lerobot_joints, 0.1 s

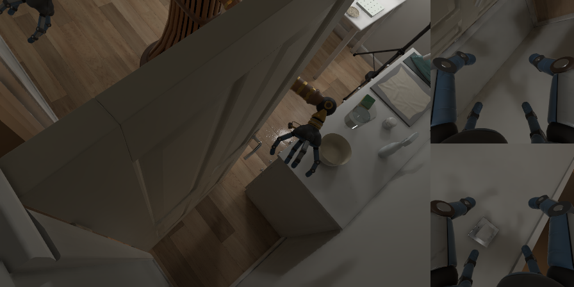R joints 24 94 -107 103 32 -70 8, 864 -4 1165, 82 0 -57, 0 100 0, 155, tips 0 -88 179, 87 0 179, 0 87 179, -104 1 176. L joints 82 69 45 30 22 -83 -86, 285 1168 1134, 84 31 -45, -42 -16 -89, 156, tips 0 88 179, 88 0 179, 0 -88 179, -88 0 179. Torso joints 451. Camera 927 1149 2245, -35 -20 -92, -77 62 16
{"right_j1.pos": 23.9, "right_j2.pos": 94.4, "right_j3.pos": -106.8, "right_j4.pos": 102.6, "right_j5.pos": 32.0, "right_j6.pos": -70.2, "right_j7.pos": 8.1, "right_grip.pos": 79, "right_thumb_x.pos": 0.0, "right_thumb_y.pos": -88.1, "right_thumb_z.pos": 179.1, "right_index_x.pos": 86.8, "right_index_y.pos": 0.0, "right_index_z.pos": 179.2, "right_middle_x.pos": 0.0, "right_middle_y.pos": 86.9, "right_middle_z.pos": 179.2, "right_ring_x.pos": -104.0, "right_ring_y.pos": 0.6, "right_ring_z.pos": 175.7, "left_j1.pos": 82.2, "left_j2.pos": 68.7, "left_j3.pos": 45.4, "left_j4.pos": 29.6, "left_j5.pos": 21.7, "left_j6.pos": -83.4, "left_j7.pos": -86.3, "left_grip.pos": 80, "left_thumb_x.pos": 0.0, "left_thumb_y.pos": 88.1, "left_thumb_z.pos": 178.9, "left_index_x.pos": 87.5, "left_index_y.pos": 0.1, "left_index_z.pos": 179.2, "left_middle_x.pos": 0.0, "left_middle_y.pos": -87.9, "left_middle_z.pos": 179.1, "left_ring_x.pos": -88.0, "left_ring_y.pos": 0.0, "left_ring_z.pos": 179.1, "t1.pos": 450.7}

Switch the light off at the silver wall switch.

{"right_j1.pos": 25.1, "right_j2.pos": 95.0, "right_j3.pos": -106.7, "right_j4.pos": 109.2, "right_j5.pos": 31.5, "right_j6.pos": -74.8, "right_j7.pos": 11.0, "right_grip.pos": 95, "right_thumb_x.pos": 0.0, "right_thumb_y.pos": -106.1, "right_thumb_z.pos": 179.1, "right_index_x.pos": 104.8, "right_index_y.pos": 0.0, "right_index_z.pos": 179.2, "right_middle_x.pos": 0.0, "right_middle_y.pos": 104.9, "right_middle_z.pos": 179.2, "right_ring_x.pos": -105.0, "right_ring_y.pos": -0.4, "right_ring_z.pos": 178.7, "left_j1.pos": 81.8, "left_j2.pos": 68.7, "left_j3.pos": 46.4, "left_j4.pos": 30.6, "left_j5.pos": 21.5, "left_j6.pos": -82.3, "left_j7.pos": -85.5, "left_grip.pos": 96, "left_thumb_x.pos": 0.0, "left_thumb_y.pos": 106.1, "left_thumb_z.pos": 178.9, "left_index_x.pos": 105.5, "left_index_y.pos": 0.1, "left_index_z.pos": 179.2, "left_middle_x.pos": 0.0, "left_middle_y.pos": -105.9, "left_middle_z.pos": 179.1, "left_ring_x.pos": -106.0, "left_ring_y.pos": 0.0, "left_ring_z.pos": 179.1, "t1.pos": 450.0}
